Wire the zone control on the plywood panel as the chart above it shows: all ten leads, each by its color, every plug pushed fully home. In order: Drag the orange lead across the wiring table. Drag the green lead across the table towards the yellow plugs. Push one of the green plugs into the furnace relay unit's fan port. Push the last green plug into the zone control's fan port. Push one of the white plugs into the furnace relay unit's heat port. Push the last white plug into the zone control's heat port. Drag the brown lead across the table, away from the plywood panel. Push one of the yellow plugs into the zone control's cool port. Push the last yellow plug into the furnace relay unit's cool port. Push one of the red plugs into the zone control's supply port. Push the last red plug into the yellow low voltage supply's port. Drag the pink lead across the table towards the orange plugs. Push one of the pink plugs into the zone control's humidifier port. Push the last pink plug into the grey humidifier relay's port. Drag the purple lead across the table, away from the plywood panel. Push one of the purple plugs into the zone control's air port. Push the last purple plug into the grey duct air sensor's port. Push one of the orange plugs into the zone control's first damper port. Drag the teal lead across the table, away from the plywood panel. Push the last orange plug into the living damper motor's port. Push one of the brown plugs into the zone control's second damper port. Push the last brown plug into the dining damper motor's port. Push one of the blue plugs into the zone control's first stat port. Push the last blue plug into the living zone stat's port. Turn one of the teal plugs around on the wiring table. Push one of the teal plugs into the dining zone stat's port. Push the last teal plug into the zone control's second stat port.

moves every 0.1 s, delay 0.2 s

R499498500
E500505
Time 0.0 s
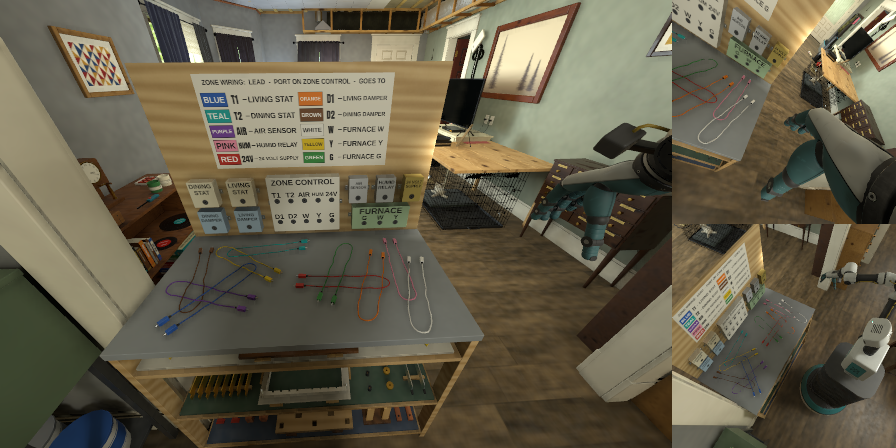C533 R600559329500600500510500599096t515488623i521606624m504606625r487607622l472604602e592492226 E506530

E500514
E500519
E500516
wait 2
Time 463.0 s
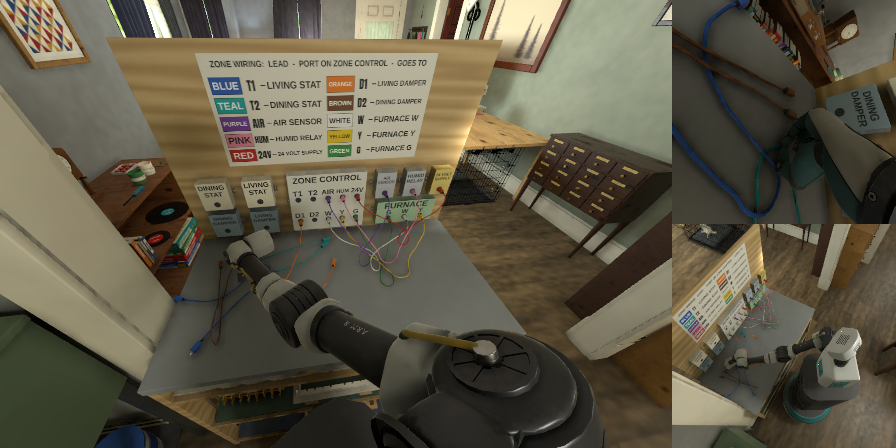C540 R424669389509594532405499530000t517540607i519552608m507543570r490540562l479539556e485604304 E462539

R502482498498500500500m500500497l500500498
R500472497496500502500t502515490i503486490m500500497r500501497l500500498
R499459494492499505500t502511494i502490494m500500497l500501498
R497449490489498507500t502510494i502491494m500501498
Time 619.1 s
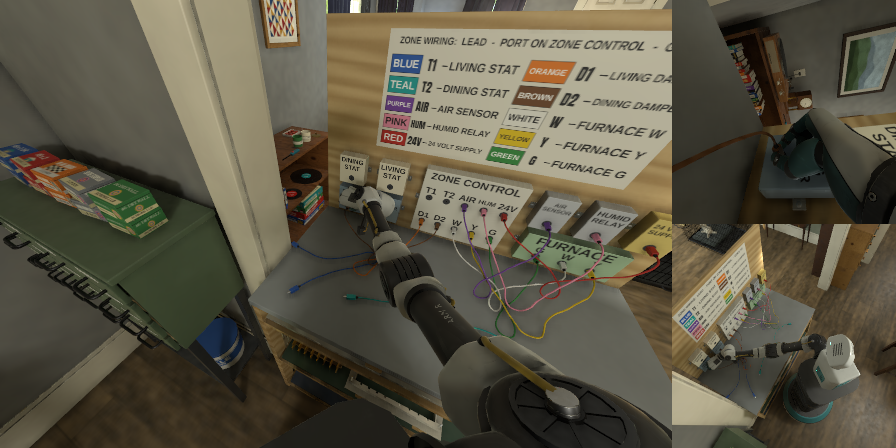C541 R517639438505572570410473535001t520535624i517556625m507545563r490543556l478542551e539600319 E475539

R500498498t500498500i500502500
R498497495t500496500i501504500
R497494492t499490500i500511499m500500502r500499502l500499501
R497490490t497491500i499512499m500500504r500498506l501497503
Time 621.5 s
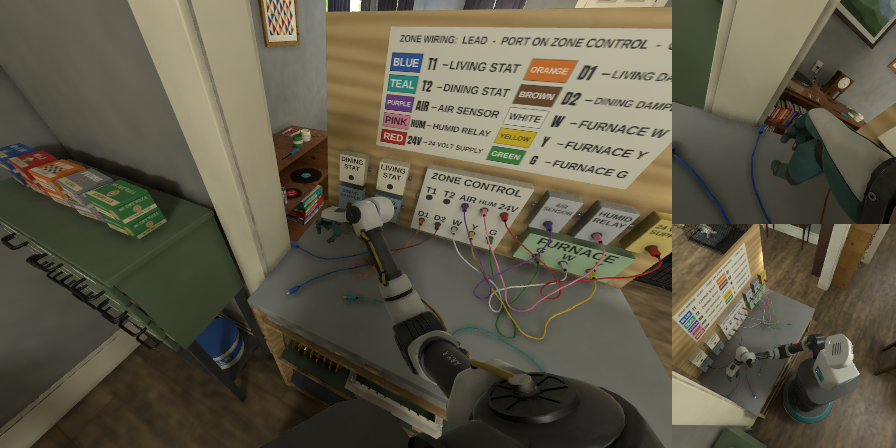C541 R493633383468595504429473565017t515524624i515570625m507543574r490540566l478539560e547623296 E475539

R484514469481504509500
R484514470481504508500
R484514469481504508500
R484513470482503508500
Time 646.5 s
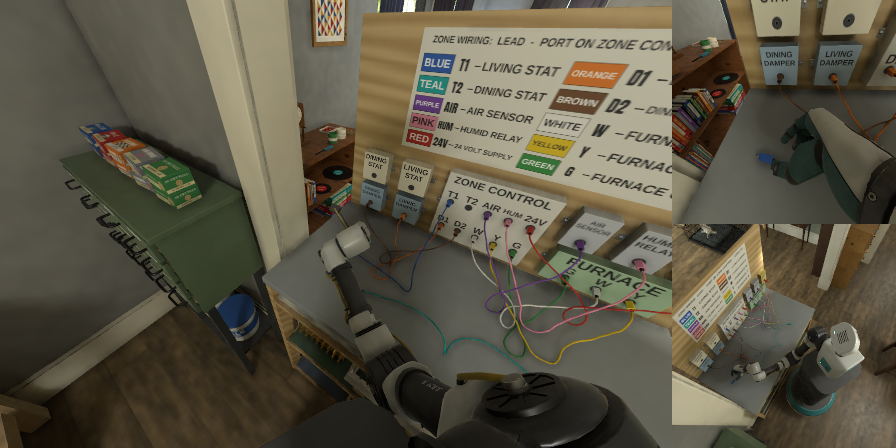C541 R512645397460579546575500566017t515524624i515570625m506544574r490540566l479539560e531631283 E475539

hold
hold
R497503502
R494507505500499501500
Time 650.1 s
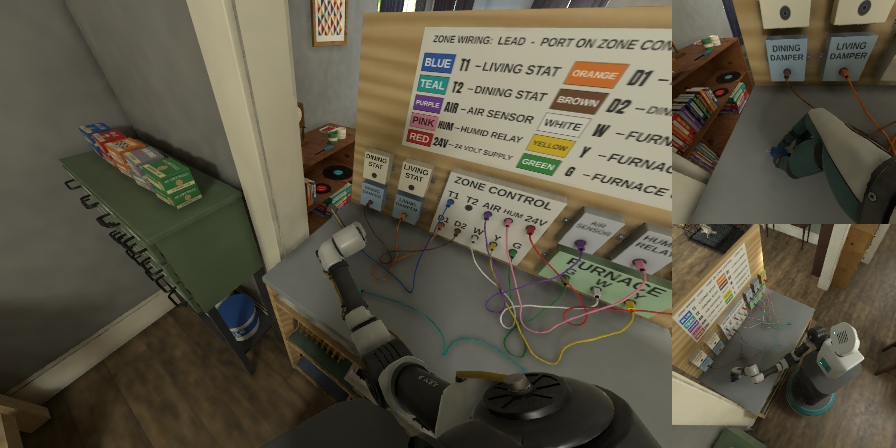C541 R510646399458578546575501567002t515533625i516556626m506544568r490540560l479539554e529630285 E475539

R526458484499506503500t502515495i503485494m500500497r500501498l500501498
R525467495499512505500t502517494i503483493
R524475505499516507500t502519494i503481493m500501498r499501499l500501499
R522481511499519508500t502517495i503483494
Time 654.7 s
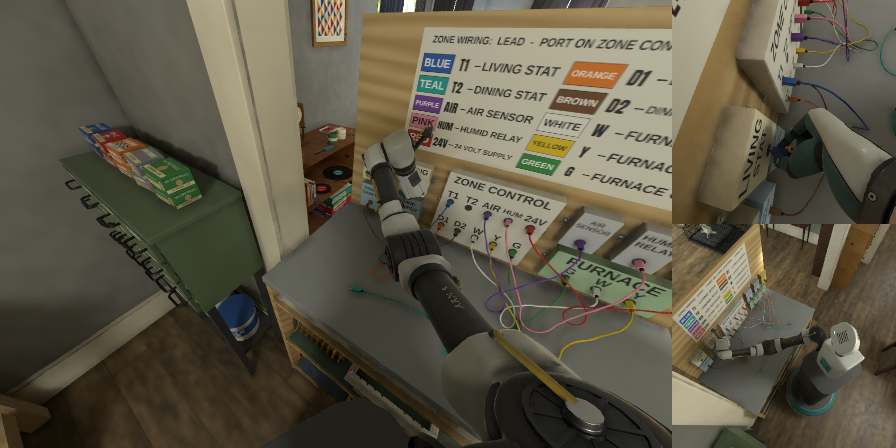C541 R568607418508571570565550442001t515535624i516557627m507545563r490543556l478542550e540588324 E475539

R502498504t505521492i503474488
Rt506522491i502471486
Rt508522491i503472487
hold
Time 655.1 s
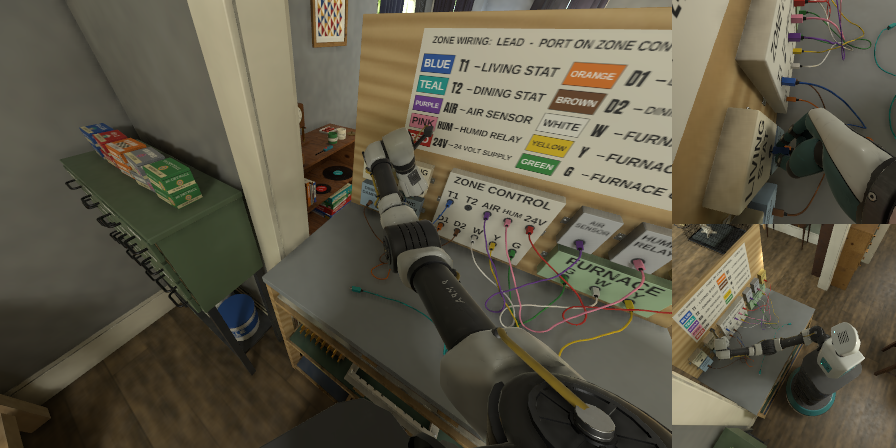C541 R569607419509572569562550439000t513536624i518557627m507545563r490543556l478542550e539584326 E475539

Rt509523491i505473488
hold
hold
R500499502501501500500
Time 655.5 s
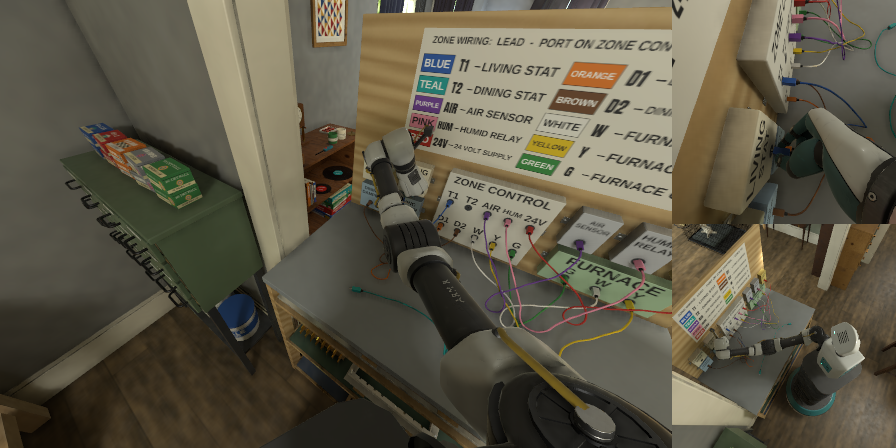C541 R569607419509572569562550440000t513536624i516557627m507545563r490543556l478542550e539583326 E475539

R499499502501502499500
R499499502502502499500
R499499502502502499500t510523491
R501499503501502500500
R502499505
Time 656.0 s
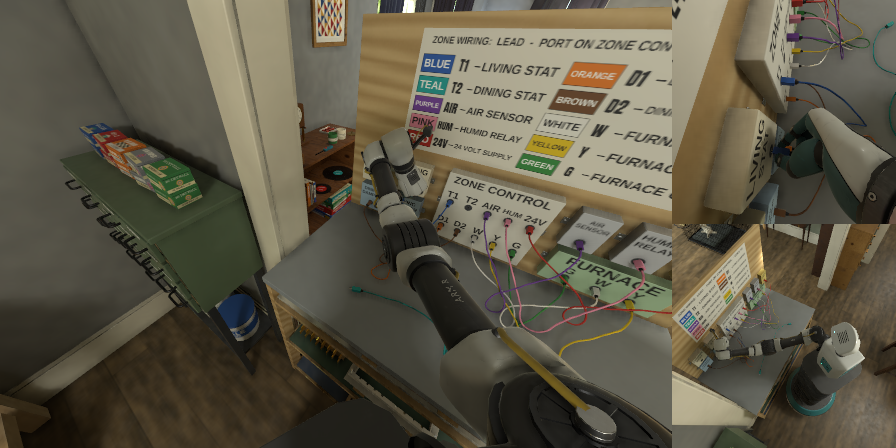C541 R569607419511572569561550439000t513536624i516557627m507545563r490543556l478542550e539583326 E475539

R503498506500502501500
R503499507500502501500
R503499507500502501500
Rt504522491i505472487
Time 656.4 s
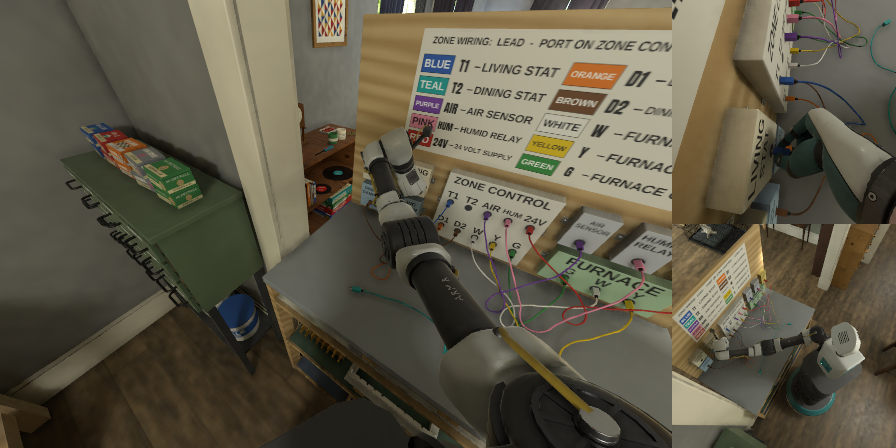C541 R569607420512572568560550437000t513536624i516557627m507545563r490543556l478542550e538581327 E475539

hold
R501498503
hold
Rt507521492i505471487
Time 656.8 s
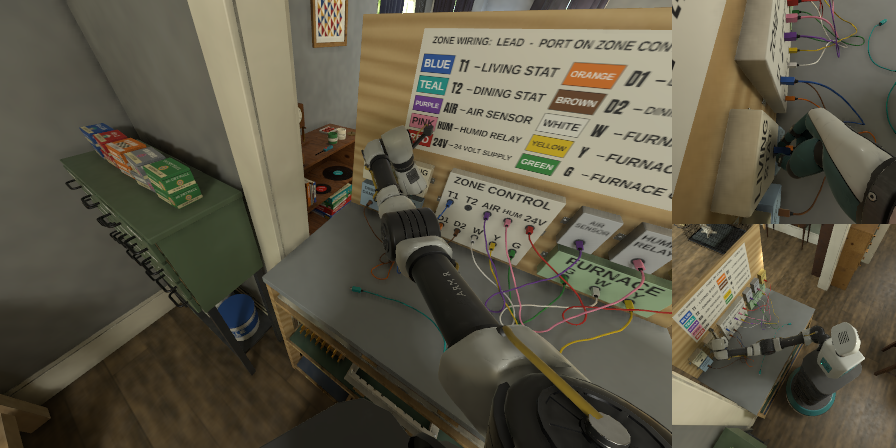C541 R569607421513573567558550435000t511537623i516558627m507545563r490543556l478542550e538577328 E475539

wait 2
R500498501t504511497i503485495
R499498500500500500500t501500500i501500500
R499498499t500498500i500502500
R498497497t500496500i499503500
R498496495t502489500i499510498m500500502r500499502l500499501
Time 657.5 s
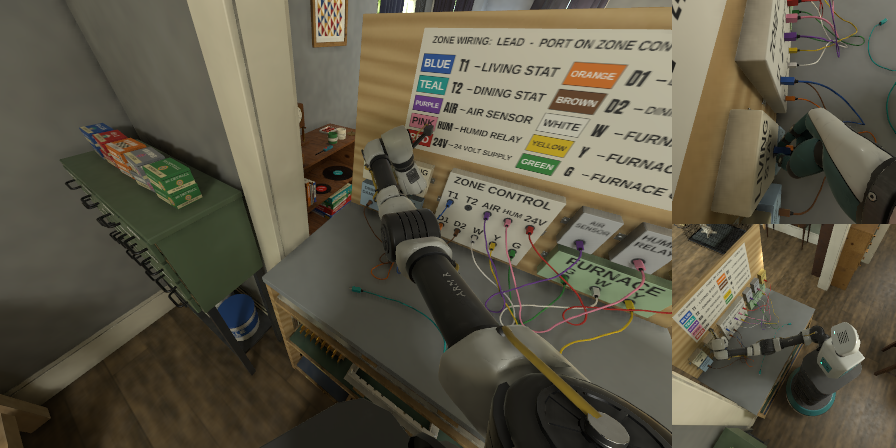C541 R569607420513573567558550435000t511537623i516560627m507545563r490543556l478542550e537578328 E475539

R498493492t503487501i499513498m500497504r500496504l501498505
R497490488t503492501i500508499m500499505r500499505l500499504
R496488484i500501500m500499507r500499503l501498504
R492486480501498498500t501500500m500500506r500501504l500499504
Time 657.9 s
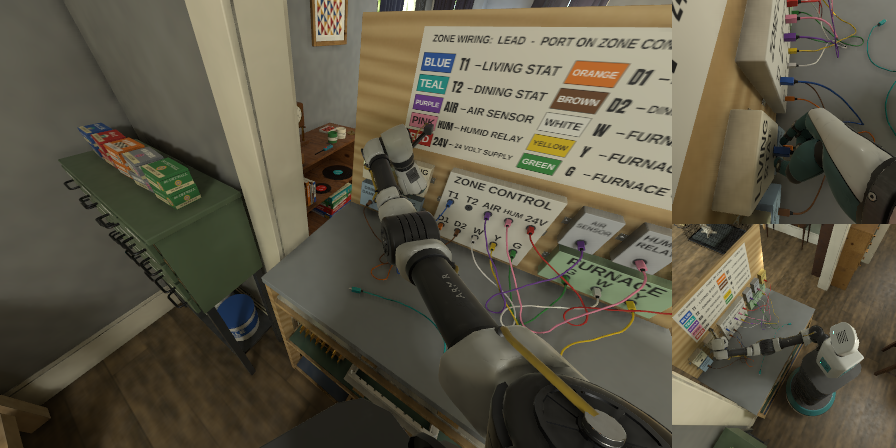C541 R569607419513573567558550435015t513527624i515569626m507544565r490541558l478541552e537579326 E475539

R488485478501495495500i500498500m500500505l501499504
R482486481502491491500r500501503
R478488487503488487500m500500502r500500502
R478489491503486485500l500500501
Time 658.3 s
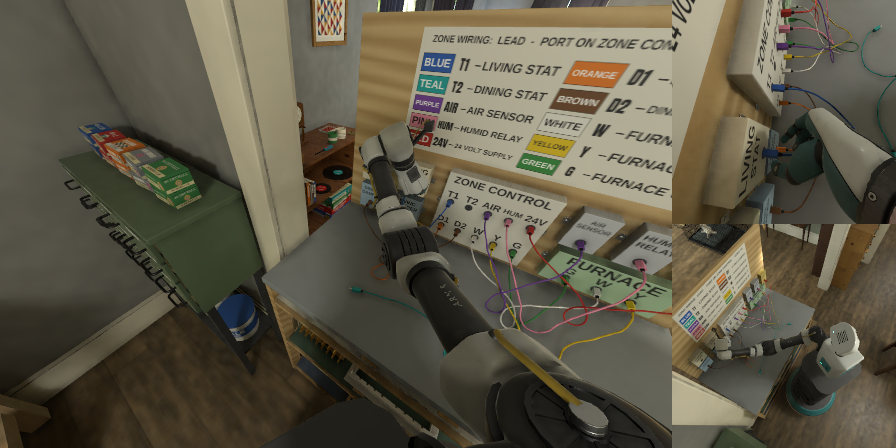C541 R566602413513572568561549437017t514524624i515570626m507543572r490541563l478539558e538588324 E475539

R478490491502485484500r500499501
R481490487500485485500r500499501
R483491484498485485500
R486492482498487486500
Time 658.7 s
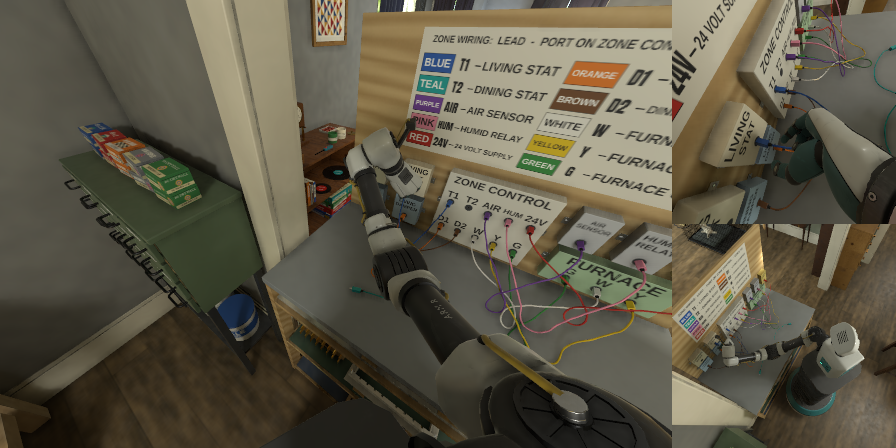C541 R558598409513567573578538451017t514524624i515570626m507543574r490541565l479539559e534598319 E475539

R489494483498489488500
R493496488498494493500
hold
hold
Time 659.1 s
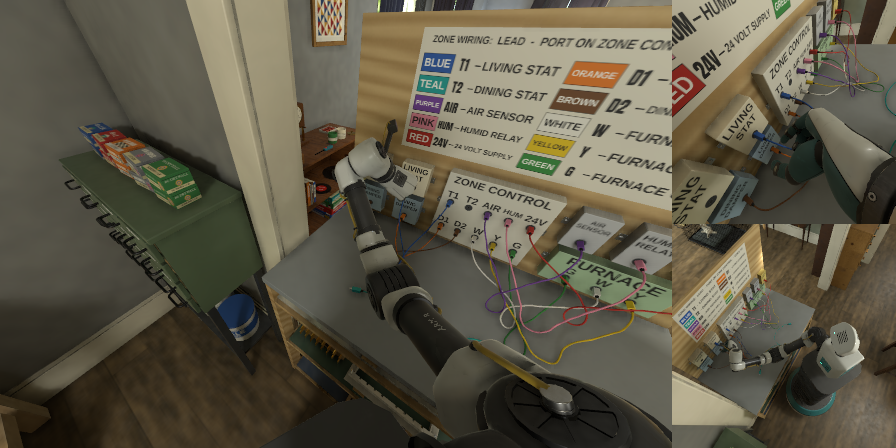C541 R553596403512567573591521465017t514524624i515570626m507543574r490540566l479539560e531606313 E475539

R500498499
hold
hold
R499498498e502499498
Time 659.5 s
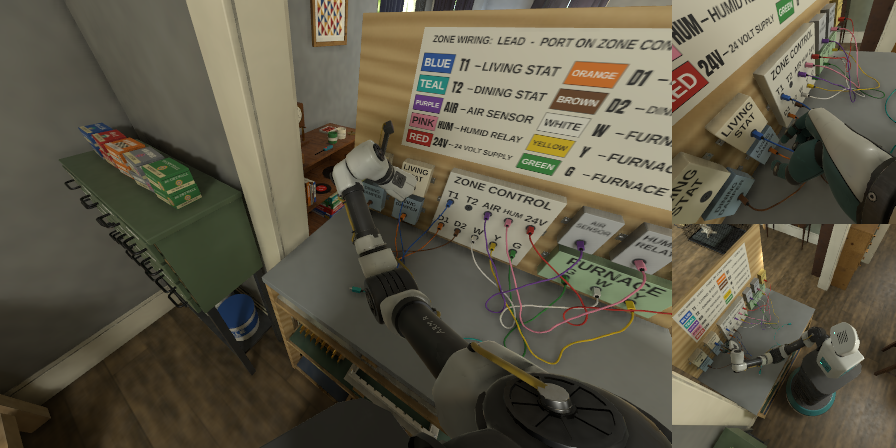C541 R552596402512568573593519467017t514524624i515570626m507543574r490540566l479539560e531607313 E475539

R499499498e503496496
Re503493493
Re504490492
Re504488491
Re504486490
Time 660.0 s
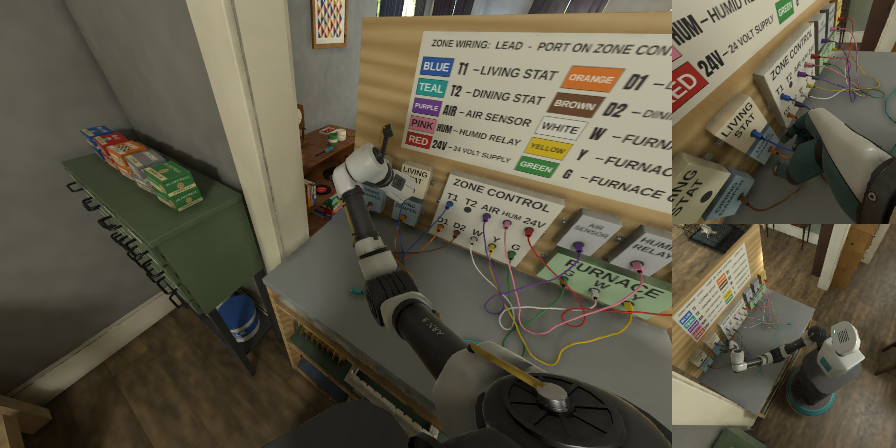C541 R552598402512568573593519467017t514524624i515570626m507543574r490540566l479539560e531608312 E475539

Re504485490
Re504485491
Re504486492
R499499499e503488493
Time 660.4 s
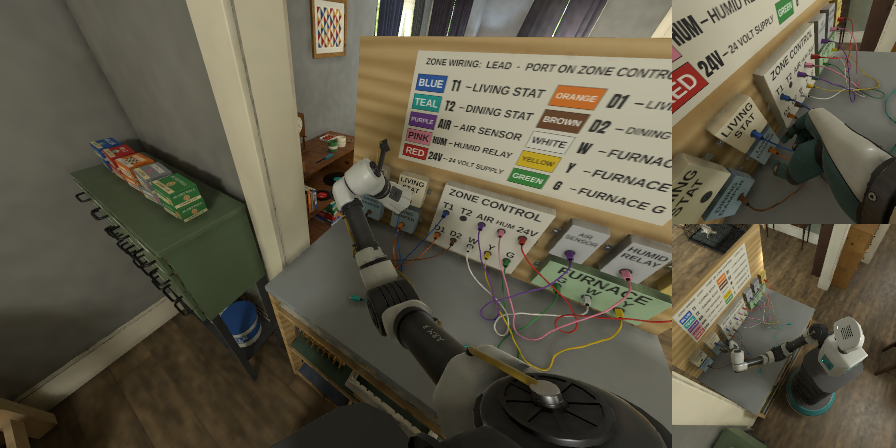C540 R551606404512567573593519467017t514524624i515570626m507543574r490540566l479539560e531611310 E475539

R500498499e503489494
Re503492496
R500497498
R499498498e502498498
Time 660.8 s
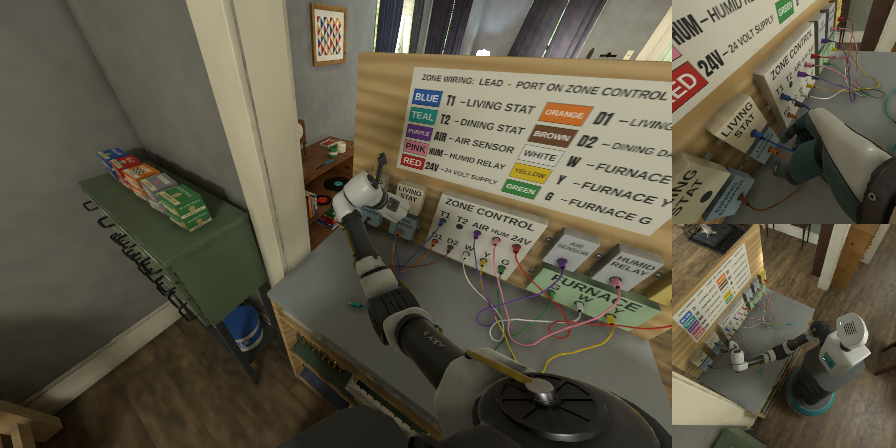C540 R551614405512568573593519467017t514524624i515570626m507543574r490540566l479539560e532614309 E475539

hold
hold
hold
hold
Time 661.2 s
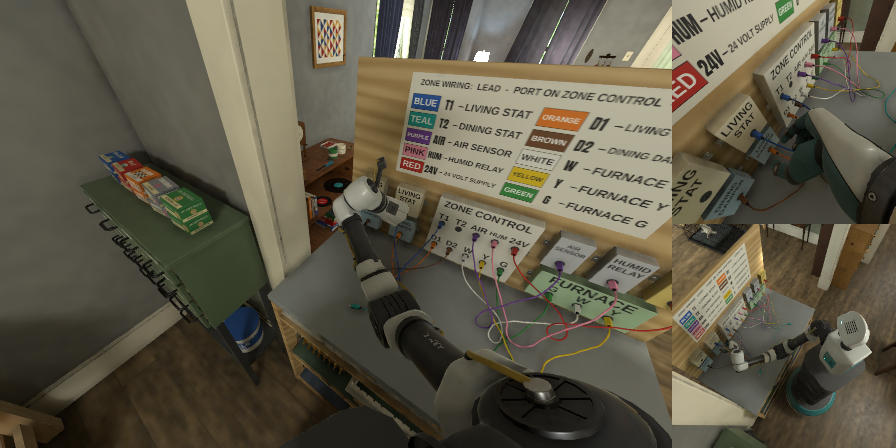C540 R551616405512568573593519467017t514524624i515570626m507543574r490540566l479539560e532615308 E475539

hold
B500500497
B500500488
B500500475
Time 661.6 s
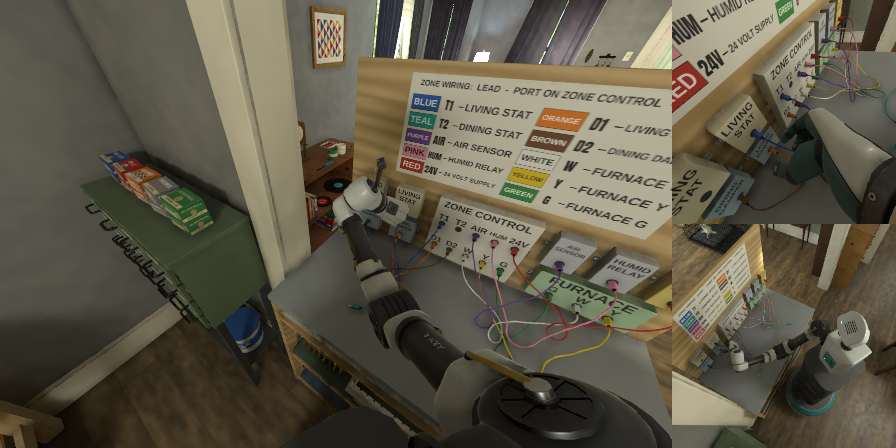C540 R551616405512568573593519467017t514524624i515570626m507543574r490540566l479539560e532615308 E475539

B500500461
B500500449
B500500440
B500500432
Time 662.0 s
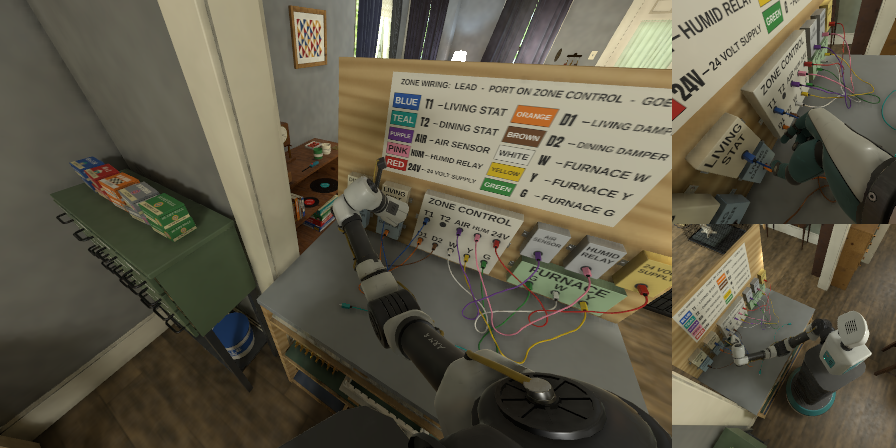C540 R551616405512568573593519467017t514524624i515570626m507543574r490540566l479539560e531615308 E475539

B500500424
B500500420
B500500419
B500500420
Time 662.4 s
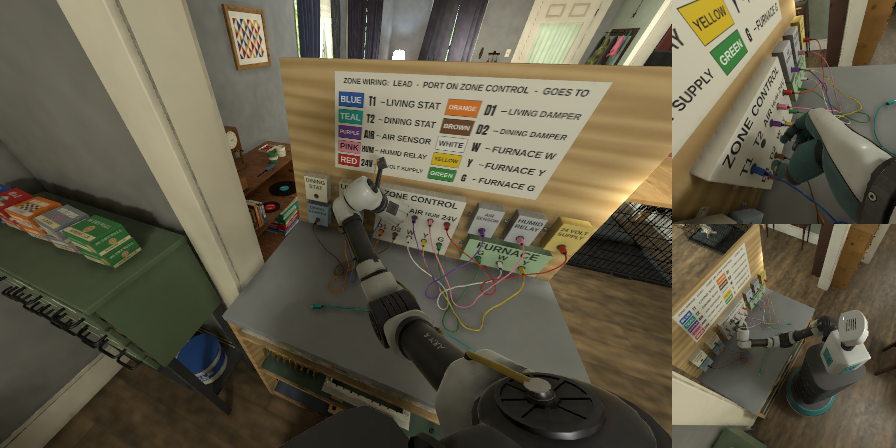C540 R551616405512568573593519467017t514524624i515570626m507543574r490540566l479539560e529615309 E475539

B500500421
B500500427
B500500433
B500500443
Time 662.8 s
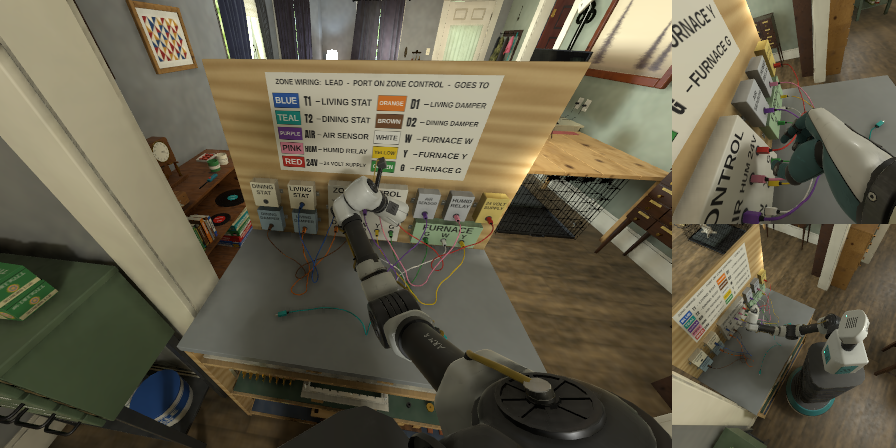C540 R551616405512568573593519467017t514524624i515570626m507543574r490540566l479539560e529615309 E475539

B500500453
B500500466
B500500479
hold
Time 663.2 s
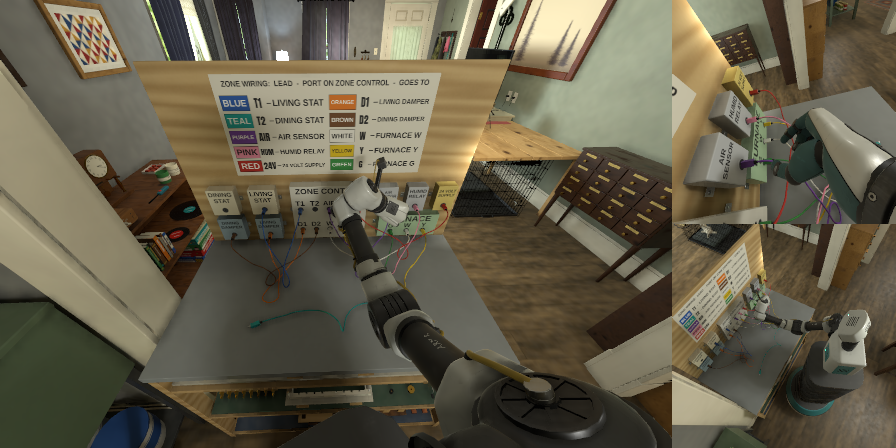C540 R550616405512568573593519467017t514524624i515570626m507543574r490540566l479539560e531615308 E475539

hold
hold
hold
hold
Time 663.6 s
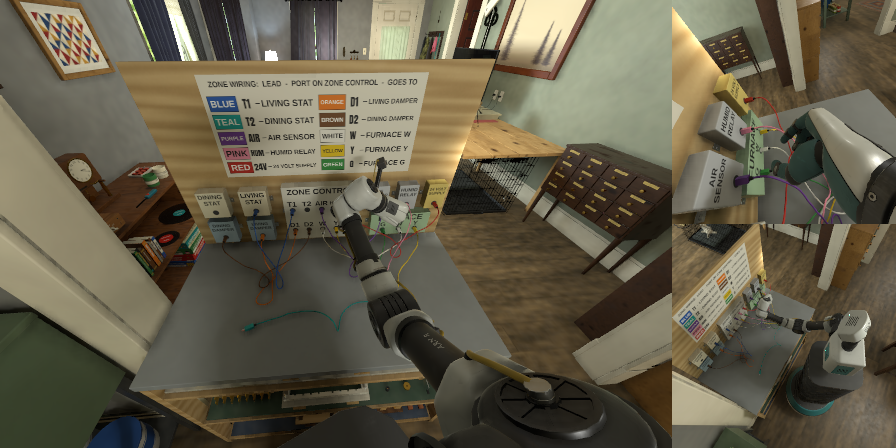C540 R550616405512568573593519467017t514524624i515570626m507543574r490540566l479539560e532615308 E475539

R500499497
R500503494496497498500
R499508489491494495500
R499512484486491493500
R499514482484490492500
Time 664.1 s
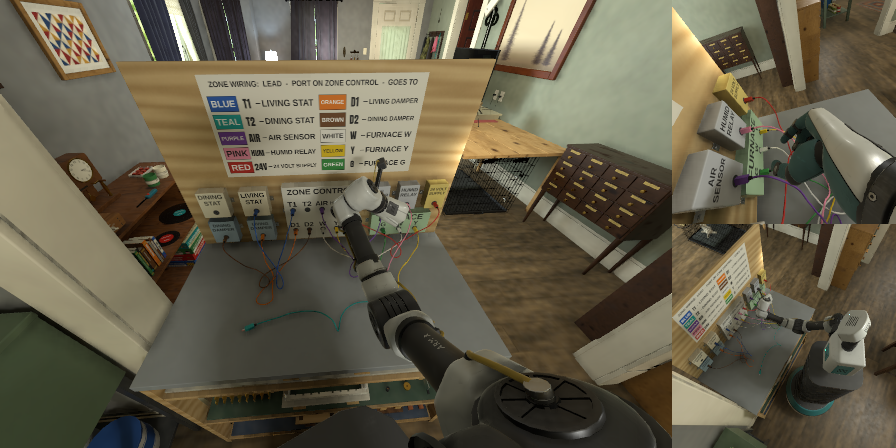C540 R551617404512568572593518468017t514524624i515570626m507543574r490540566l479539560e532615307 E475539

R500515481484490492500
R500516481484490492500
R500516481484489492500
R501517481483489492500
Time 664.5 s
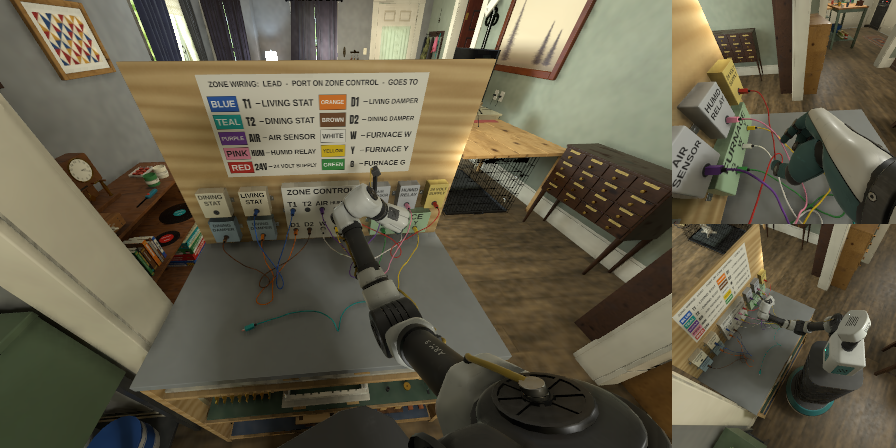C540 R551623398511580559597503477017t514524624i515570626m507543574r490540566l479539560e533618304 E475539

R501518481483489492500
R501518482484490493500
R500520482484489493500
R500521483484489493500
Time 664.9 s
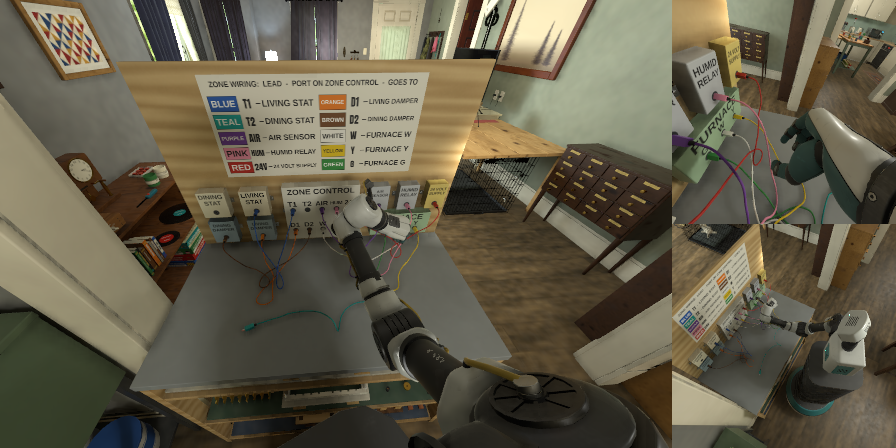C540 R551631391513590542599490492017t514524624i515570626m507543574r490540566l479539560e534622300 E475539

R500522482483489493500
R501521482483489493500
R501522482483489493500
R501521482483490494500
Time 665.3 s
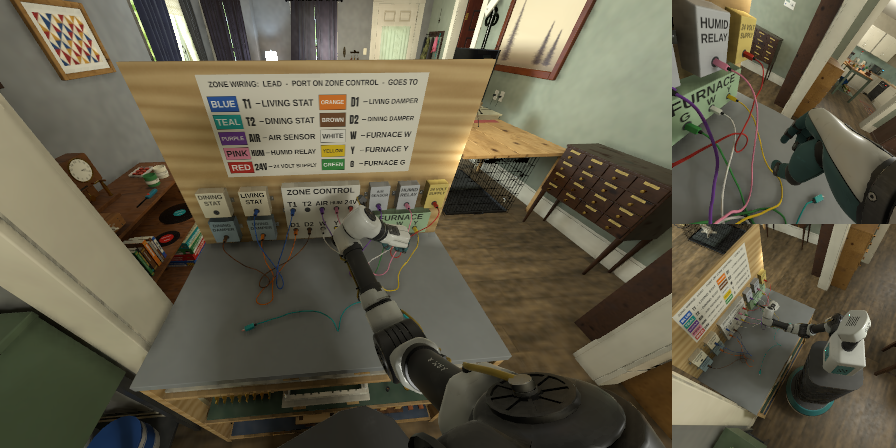C540 R551639384516596524598481510017t514524624i515570626m507543574r490540566l479539560e535625296 E475539

R501521481483490494500
R501520480482490494500
R501520479482489494500
R501520479483490495500
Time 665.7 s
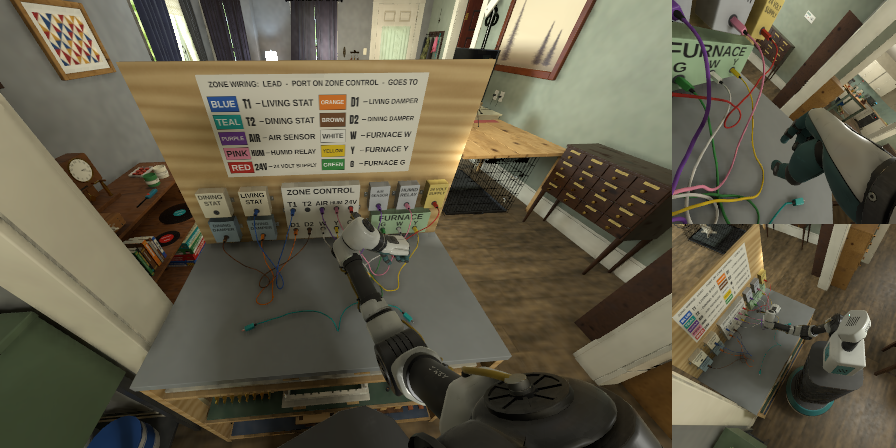C540 R552648377523597504593477528017t514524624i515570626m507543574r490540566l479539560e535628292 E475539

R501520478483490495500
R501519478483490495500
R501517477482490495500
R501517476482491495500
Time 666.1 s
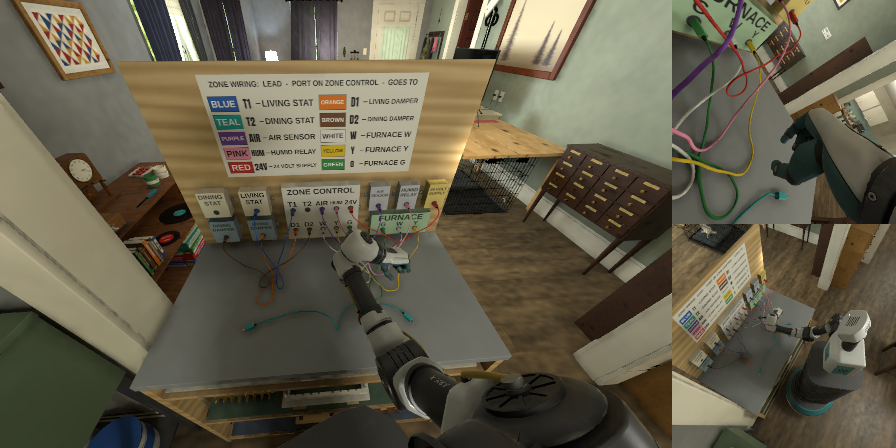C540 R553657368530594485587479546017t514524624i515570626m507543574r490540566l479539560e535631287 E475539

R501515475481493495500
R501514475481495496500
R500510477482498497500
R500507480484501498500
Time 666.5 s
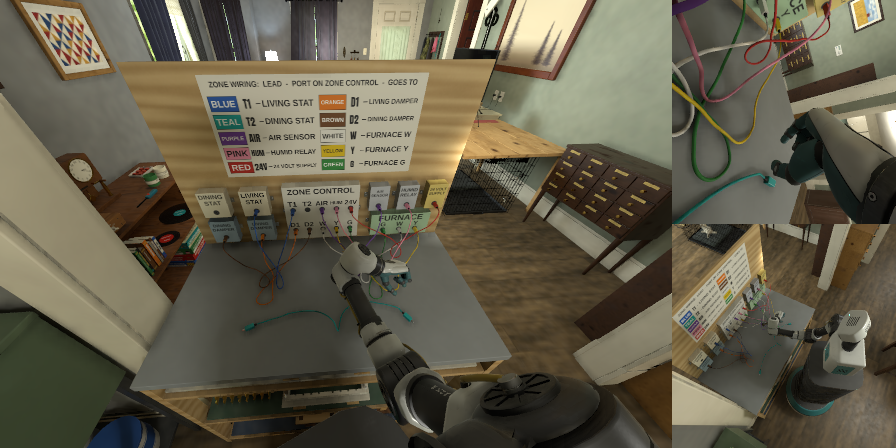C540 R554663359539586468579487560017t514524624i515570626m507543574r490540566l479539560e535633283 E475539

R499503484487502498500
R499501488491501498500
R499500493495501499500
hold
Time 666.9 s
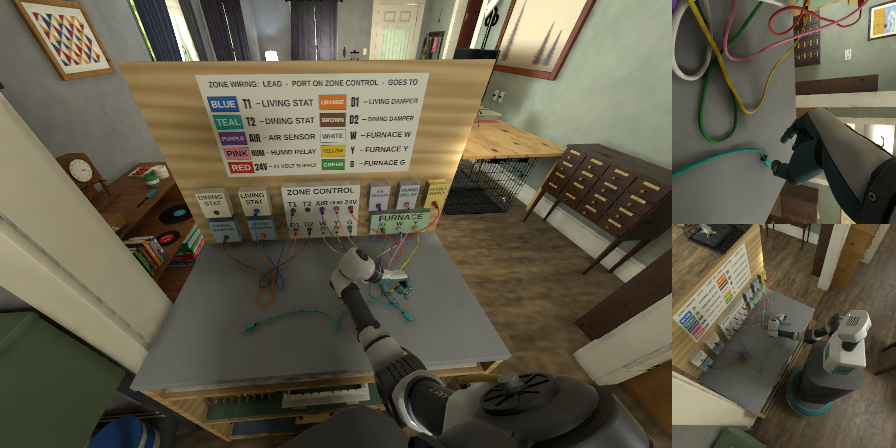C540 R554667351542576450578498562017t514524624i515570626m507543574r490540566l479539560e534633282 E475539

hold
hold
hold
hold
hold
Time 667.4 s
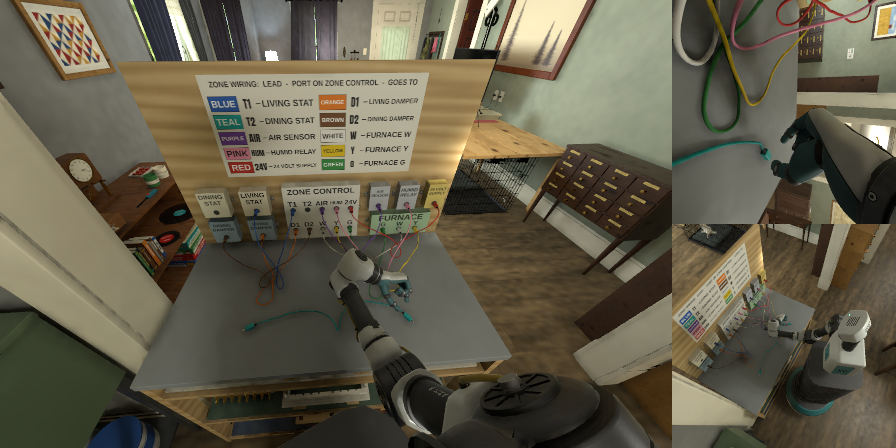C540 R554667349542573446579500561017t514524624i515570626m507543574r490540566l479539560e534633283 E475539

R500499499
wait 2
R504503495500499500500
R507508491499498500500
R510511488499498500500
R510511488500498500500
R508512490
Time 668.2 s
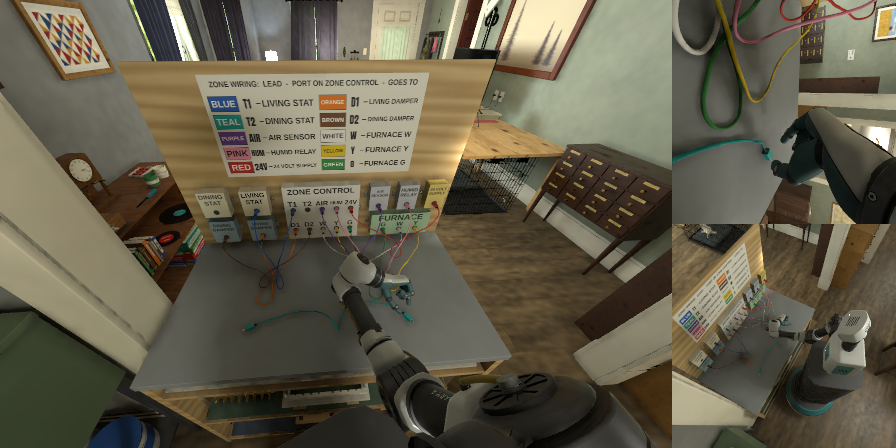C540 R556669347543573446578500563017t514524624i515570626m507543574r490540566l479539560e535634281 E475539

R505512492
R502510495
R501507497
R500504498
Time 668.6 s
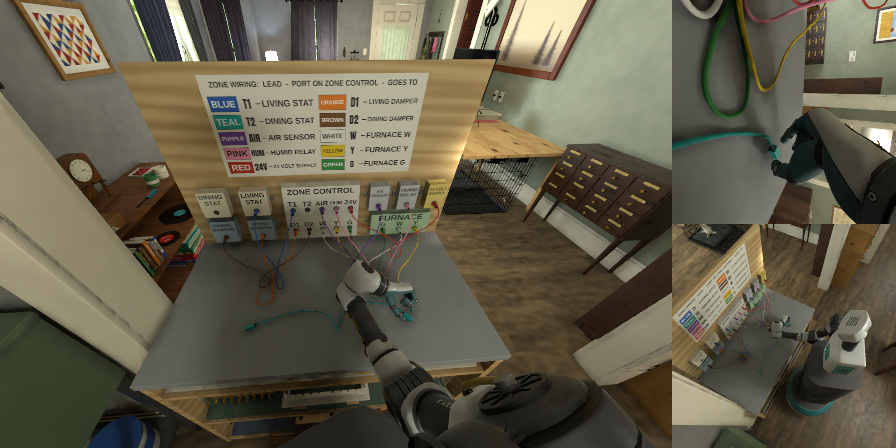C540 R559674344543573447577500564017t514524624i515570626m507543574r490540566l479539560e538636277 E475539

R500502499
hold
Rt501500500
hold
hold
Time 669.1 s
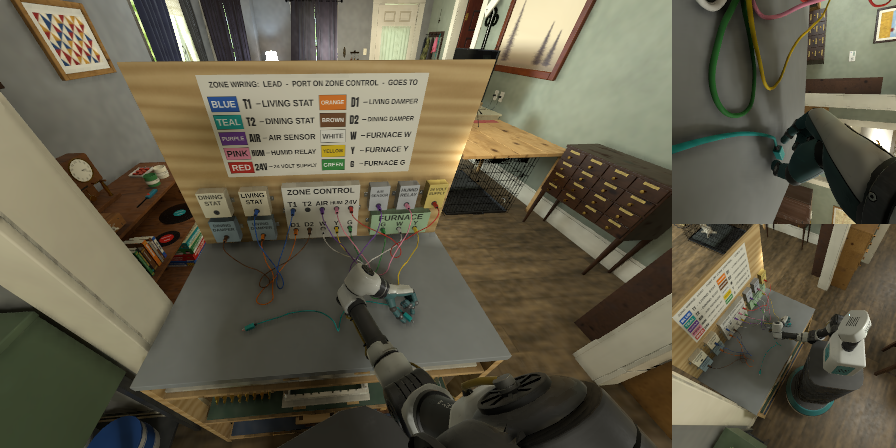C540 R560676344544573447577500564017t514524624i515570625m507543574r490540566l479539560e538636276 E475539

hold
Rt501504500i500495500
hold
Rt501505500i501494500
Rt501504500i501493500
Rt501504500i501492499
Rt500504500i501491499
